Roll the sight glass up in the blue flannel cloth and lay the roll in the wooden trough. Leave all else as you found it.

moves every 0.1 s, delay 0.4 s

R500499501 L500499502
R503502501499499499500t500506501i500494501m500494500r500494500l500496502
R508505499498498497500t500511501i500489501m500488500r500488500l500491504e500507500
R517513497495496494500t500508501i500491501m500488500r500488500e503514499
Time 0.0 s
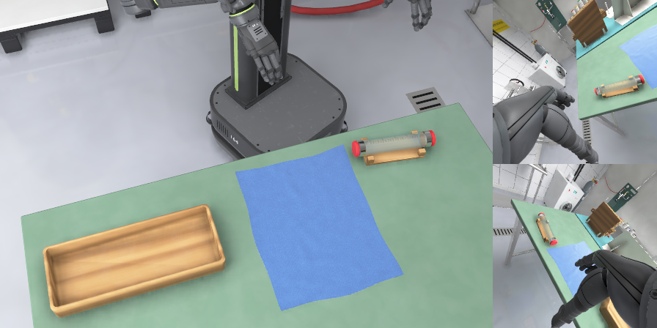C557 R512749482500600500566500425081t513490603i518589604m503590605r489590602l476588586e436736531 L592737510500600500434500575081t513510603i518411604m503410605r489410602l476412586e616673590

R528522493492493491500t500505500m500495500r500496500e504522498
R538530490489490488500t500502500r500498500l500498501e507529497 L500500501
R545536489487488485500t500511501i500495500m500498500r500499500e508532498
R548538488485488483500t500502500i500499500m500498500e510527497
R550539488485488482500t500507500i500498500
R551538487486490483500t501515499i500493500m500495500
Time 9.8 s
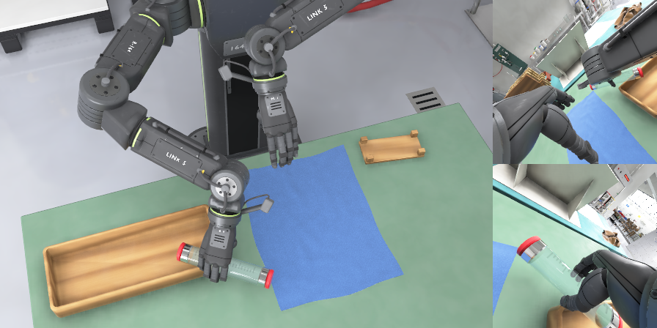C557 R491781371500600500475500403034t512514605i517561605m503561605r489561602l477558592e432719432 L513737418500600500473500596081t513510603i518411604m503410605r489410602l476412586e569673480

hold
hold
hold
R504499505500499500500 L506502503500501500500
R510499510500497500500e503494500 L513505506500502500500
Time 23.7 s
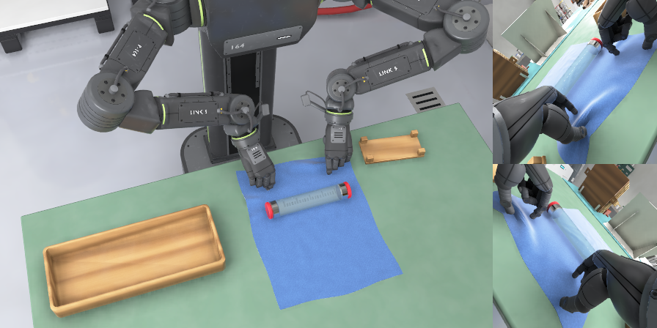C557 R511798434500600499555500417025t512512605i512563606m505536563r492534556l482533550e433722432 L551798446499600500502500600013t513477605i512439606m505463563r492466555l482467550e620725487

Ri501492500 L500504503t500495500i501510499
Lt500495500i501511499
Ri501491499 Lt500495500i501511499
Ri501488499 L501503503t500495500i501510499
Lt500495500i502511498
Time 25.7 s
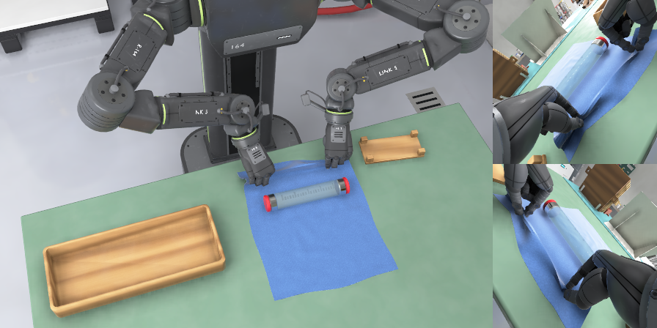C557 R511798435499600500555500417000t512525604i516535602m505537556r492534551l483533546e433722432 L551798447500600501502499600000t513464605i514453606m505463556r492466550l482467545e620725487

Rl500501499 Lr499499499l500499499
R499502500 L501503501
R500498499r500501499 L501499500
R500491497l500501500 L501492498500500499500r500499499
R502480492500501499500t502514496r500501499 L502482493
R503472489 L503473489
R503472488 L503473488
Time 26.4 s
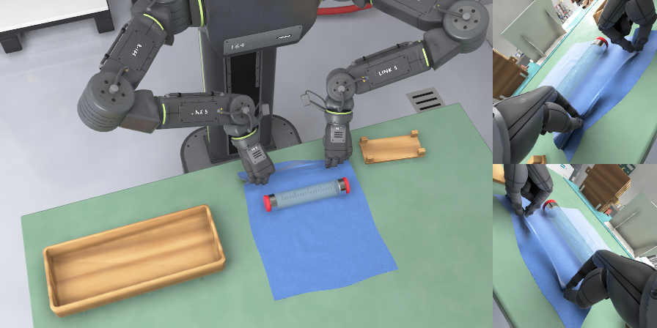C557 R511798435499600500555501417000t512525604i515534602m505538553r491535548l482534543e433722432 L551798447499600501502499600000t513464605i514453606m505462552r491465547l482465543e620725487

R503479490r500501500 L503479490
R502488493 L502488494
L501495497
hold
hold
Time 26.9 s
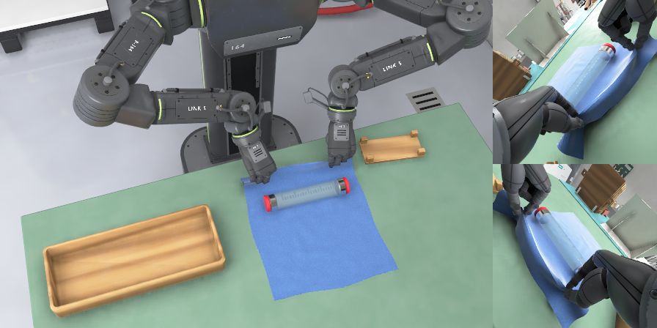C557 R512791431500600500555500416000t512525604i515534602m505538553r491536547l482535543e431717433 L553791443500600501502499600000t513464605i513453606m505462552r491464547l482465543e621720489

hold
hold
hold
L500501501
R500501501
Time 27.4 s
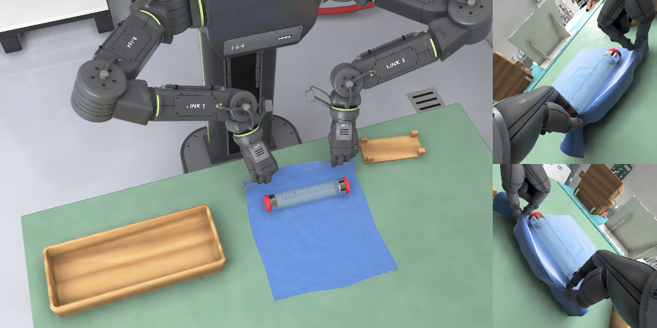C557 R512788429500600500555500416000t512525604i515534602m505538553r492536547l482535543e431715433 L553788441500600501502499600000t513464605i513453606m505462552r491464547l482465543e621719489

hold
hold
hold
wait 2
R501496496e503494501 L501496496
R503493489 L503493489e498492499
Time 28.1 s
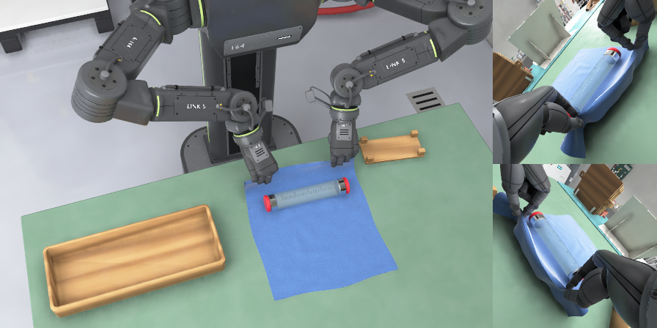C557 R512788429500600500555500416000t512525604i515534602m505538553r492536547l482535543e431715433 L553788441500600501502499600000t513464605i513453606m505462552r491464547l482465543e621719489

R507488477499499500500 L506488477499499500500e497489498
R510486467 L508486467e494488495
R512489460 L511489459e494493494
R513495457 L512495456e494498492
R512503458 L512503458e492503489
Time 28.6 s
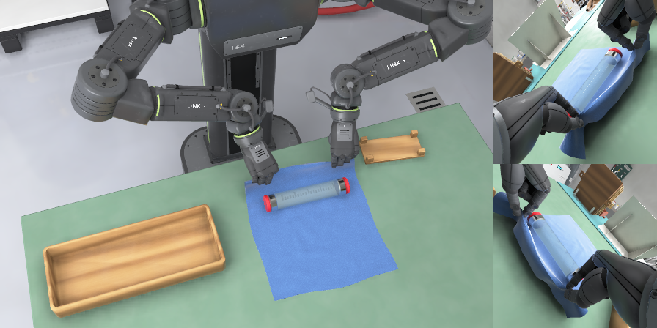C557 R513787428500600500555500416000t512525604i515534602m505538553r492536547l482535543e431714434 L554787440500600501502499600000t513464605i513453606m505462552r491464547l482465543e621718489

R511509461 L511509462e492506488
R509515467 L510514467e491508487
R508518472 L508517472
R506518478 L507518478
R504515483 L505515483
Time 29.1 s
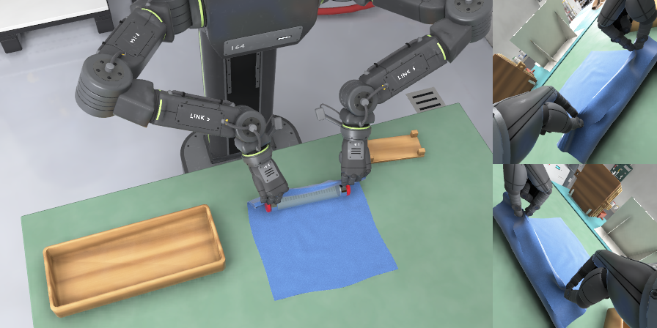C557 R518784412500600500555500417000t512525604i515534602m505538553r492536547l482535543e434711433 L558784424500600501501499600000t513464605i513453606m505462552r491464547l482465543e619715486

R503509490t502509497i501497498m500500502r500499501l500500501 L503509489t501491496i502512495m500501502r500500501l500500501
R502503494t501502499i498511502m500500505r500499503l500499502 L502503494t500504499i500500498m500501503r500501503l501502505
R501500497t501497501i497521503m500498507r500497506l501498506 L501499497t499513500i499492499m500503507r500502507l501502504
R501498497t501496501i496522502m500499507r500498507l500498504 L501499497t499515500i499490499m500501508r500501505l501502506
R501498497i498515501m500500505r500499505 L501499497t500513500i499490500
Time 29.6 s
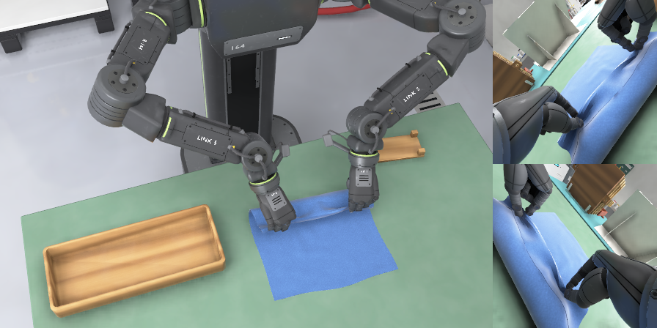C557 R521791400500600500555500417000t512525604i515534602m505538553r492536547l482535543e440715431 L561791412500600501501499600000t513464605i513453606m505462552r491464547l482465543e615719482

R501498497i499505500m500500502l500500501 L500499497r500500502l500500502
R501499497m500500501l501500501 L500498497i500499500l500500501
R501497498t500497500i500501500 L501497497t500505500i500497500r500500502
R501492498t500496500i500504500l500500501 L501492498t500504500i500497500
R499484498l500500501 L500485499499500500500t500502500r500500501
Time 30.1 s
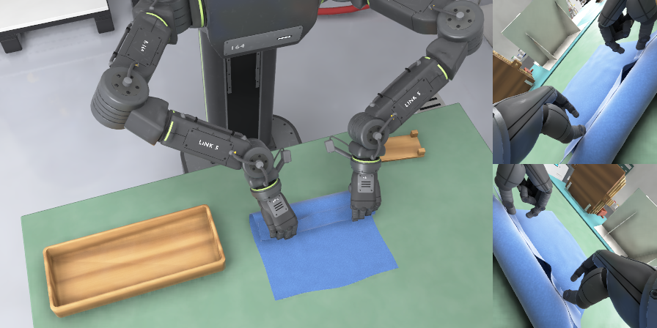C557 R522792397500600500555500417011t513523604i513556605m505536561r492533554l482533548e441716430 L562792409500600500501500600010t512476604i513444605m506464561r492466553l483468549e614720481

R495471496500498500500 L496473502497500500500e501486504
R487460494500495500500 L491466506493501500500e503483507
R471459489500489500500 L481473513487501501500e505493507
R454465484500483500500 L472488521482502501500
R442472480500480500500 L466500526478502501500
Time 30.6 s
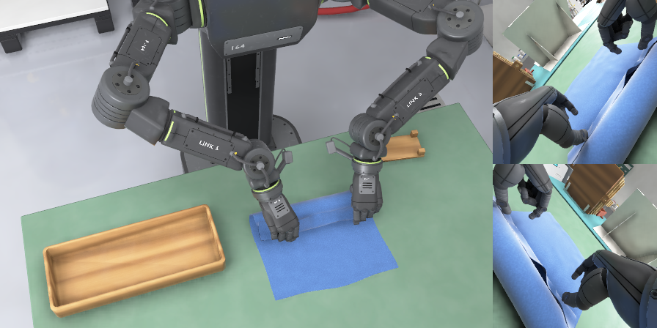C557 R522790396500600500555500417016t513519604i513560605m505536562r492534555l482533549e441715430 L563790408500600500501500600018t513482604i513440605m506464562r492466555l482468550e614719481

R438476478500478500500 L463506527477503501500
R440477479500479500500 L464506526477503501500
R446479481500480500500e467511517 L467506525479502502500
R458483486500484500500 L475505520483502502500
R471488491500488500500 L482504514488501502500
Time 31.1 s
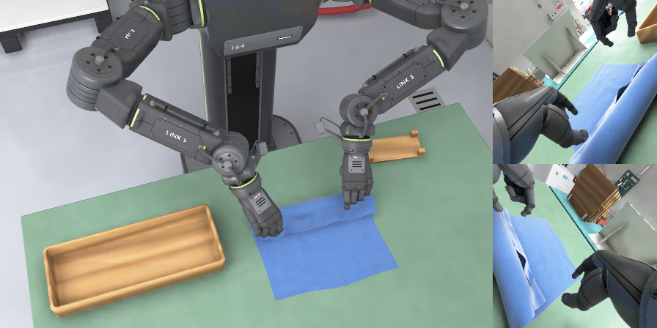C557 R510775391500600500568500427018t513518604i513561605m505536562r492534555l482533549e427709436 L555781413500598481503519598018t513482604i513440605m506464562r492466555l482468550e616718483

R484494496 L491503508493501501500
hold
hold
hold
R501499501
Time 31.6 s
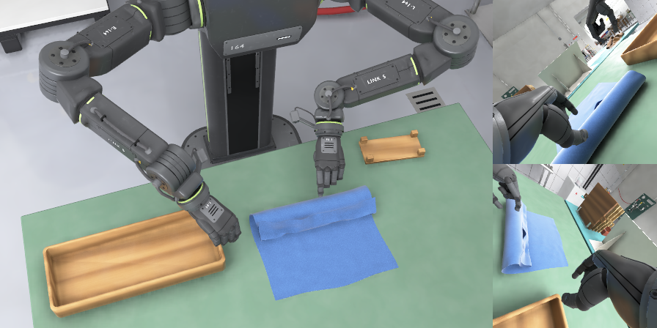C557 R489767383501600500585499447018t513518604i513561605m505536562r492534555l482533549e413713443 L542783420497589455505545589018t513482604i513440605m506464562r492466555l482468550e615730480

L500499501
hold
hold
R501498501 L500498501
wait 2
R501499502
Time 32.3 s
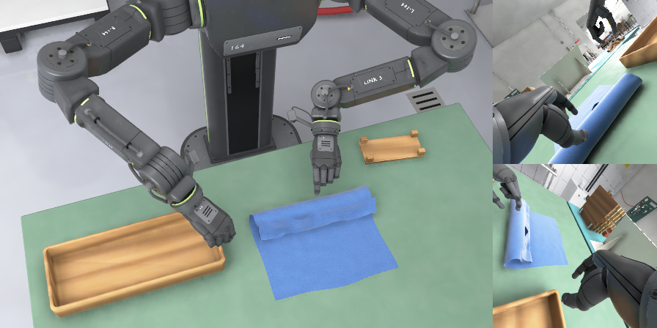C557 R487767382500600500586500449018t513518604i513561605m505536562r492534555l482533549e412713444 L541783421497588453505547588018t513482604i513440605m506464562r492466555l482468550e614732480

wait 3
Lt504499501i500497500m500500501
Lt523488499i500482500m499500512r500501506l500500501
Lt540471489i501461493m497476539r499494527l500500512
Lt540454474i506450482m498432538r495461545l493482534
Lt520447463i508461480m499414514r494423529l485446532
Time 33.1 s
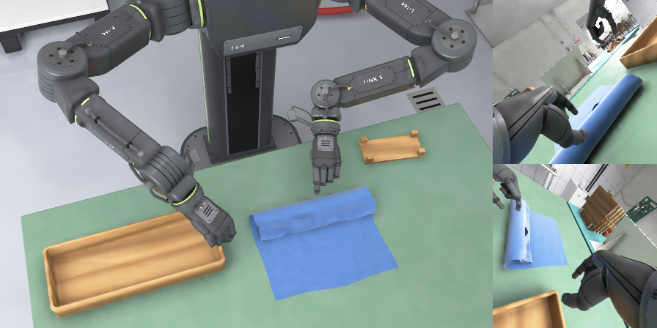C557 R487766383500600500586500449018t513518604i513561605m505536562r492534555l482533549e412713444 L541783421497588453505547588018t513482604i513440605m506464562r492466555l482468550e614731480

Lt496454466i507479485m501432490r495422503l482435513
Li505492493m501469484r497450485l489446490
Lt490489492i503494494m500491493l496477487
Lt494497499i502496496m500494494r500493494l501491492
Rt500499500i500501500m500500501 Lr500495496
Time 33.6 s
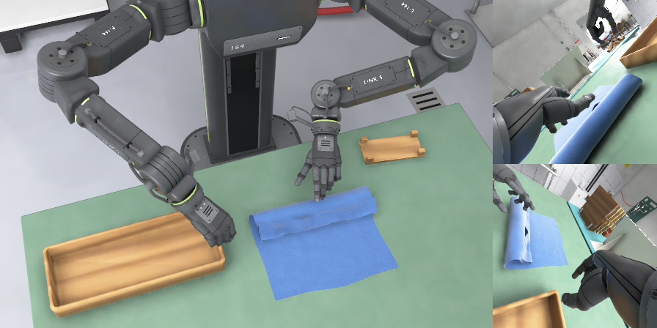C557 R487766383500600500586500449018t513518604i513561605m505536562r492534555l482533549e412713444 L541783421497588453505547588030t560441583i517390592m503407606r489433601l477452584e614731480

Rt500493501i501508502m499501508r500499505l500499501 Lr500496496l501497497
Rt500483501i501517501m498511528r499501521l501498513 Ll500498498
Rt500476499i502523499m498537540r497522542l499508532 Ll500498498
Rt500477498i502520498m499549534r498549542l495535540 Lr500499499
Ri504513498m500538516r499550526l493552525
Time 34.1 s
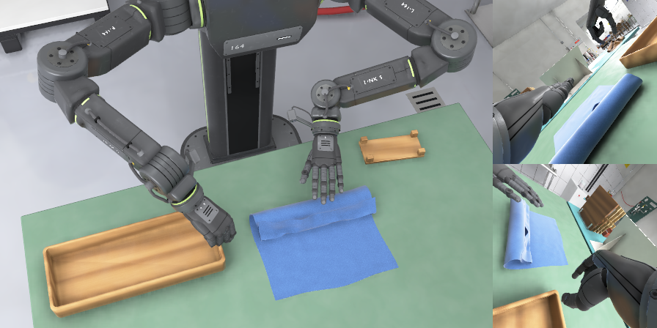C557 R487766383500600500586500449018t513518604i513561605m505536562r492534555l482533549e412713444 L541783421497588453505547588025t547413562i522380582m504372587r485381584l466398573e614731480

Rm500523502r500532507l495544507
Rm500510499r500515498l499523496
Rr500509498l500511495
Rr500507499
hold
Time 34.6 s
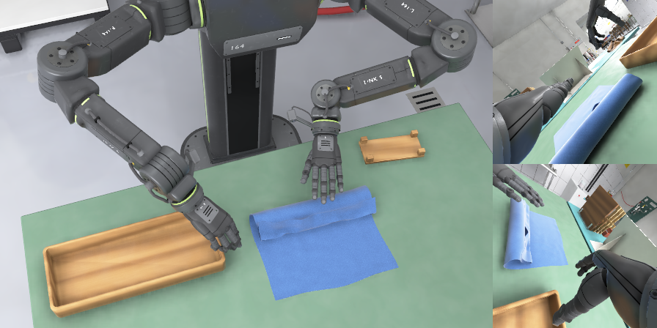C557 R487766383500600500586500449080t512491604i515588604m503580606r489573604l478561592e412713444 L541783421497588453505547588025t546413562i523380582m504371586r485378582l467396571e614731480

L501500502
L500503503500499500500e499499498
L499508506500498500500
L497518510500496500500
L495528515500495500500
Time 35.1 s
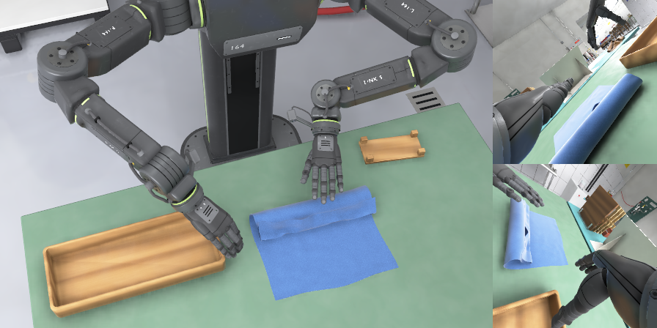C557 R487766383500600500586500449081t512489603i518589604m503590605r490590602l476587586e412713444 L541783421497588453505547588025t546413562i523380582m504371586r485378582l467396571e614731480

L494532516500495500500e494551505
L492531515500496500500e498584527
L497528511500496500500e500594543
L502526508e498573540
L504523505e497541526
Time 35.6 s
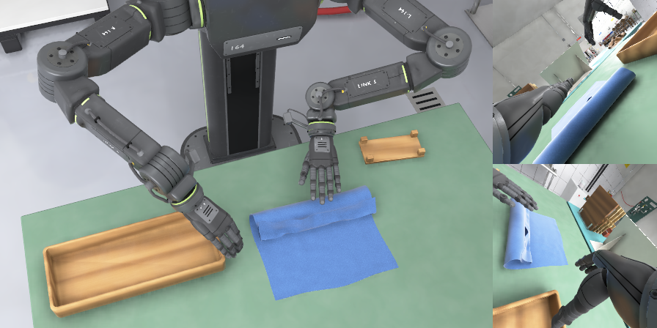C557 R487766383500600500586500449081t512489603i518589604m503590605r490590602l476587586e412713444 L540790424499588453501547588025t546413562i523380581m504371586r485378582l467396571e612735478

L502519502
L500513501
hold
hold
hold
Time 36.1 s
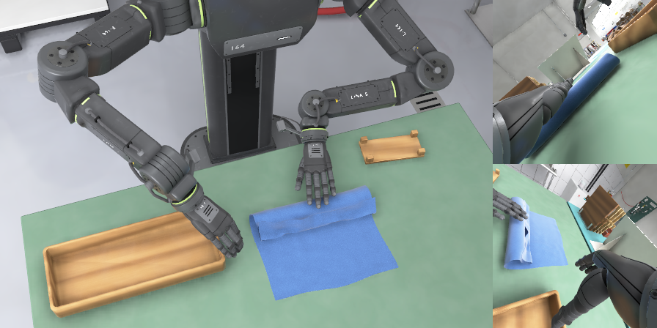C557 R487766383500600500586500449081t512489603i518589604m503590605r490590602l476587586e412713444 L539801428501588453498547588025t546413562i523380581m504371586r485378582l467396571e611764490

Li500502502
hold
Li500503503
hold
hold
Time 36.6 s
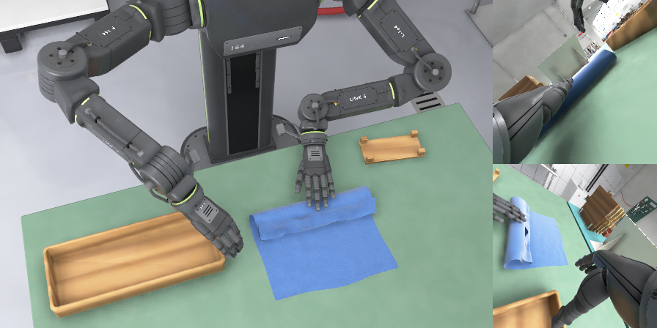C557 R487766383500600500586500449081t512489603i518589604m503590605r490590602l476587586e412713444 L539803428501588453498547588026t546413562i522378580m504371586r485378582l467396571e611766491

L501501501
Li500503504
L501501498
L502500494
L504500486i500504505
L507501478
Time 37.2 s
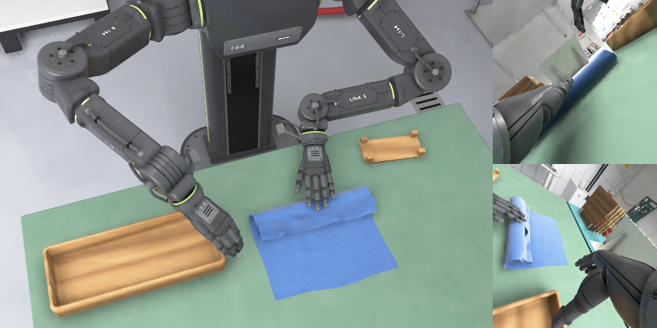C557 R487766383500600500586500449081t512489603i518589604m503590605r490590602l476587586e412713444 L539803428501588453498547588025t546413562i522379580m504371586r485378582l467396571e611766491

L509501469i500504504
L511500463i500504504
L512499460
L512498458
L512498458t499500501i500498498
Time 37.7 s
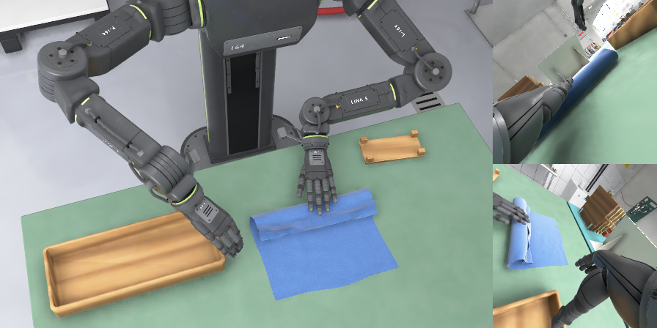C557 R487766383500600500586500449081t512489603i518589604m503590605r490590602l476587586e412713444 L540803424501588452498548588025t546413562i522379581m504371586r485378582l467396570e611766491

L513499457i500497497
L513499457
L513500458t500501503
L512501458500499499500t501502503
L512501458
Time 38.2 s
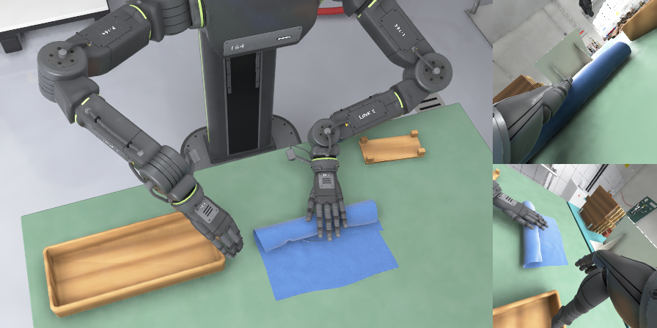C557 R487766383500600500586500449081t512489603i518589604m503590605r490590602l476587586e412713444 L545803407501588453498547588022t546412561i522382584m504371586r485378582l467396571e609763487

L512502458t501502502
L512503458t502501501
L511502461
L510502466
L508502475t501500499
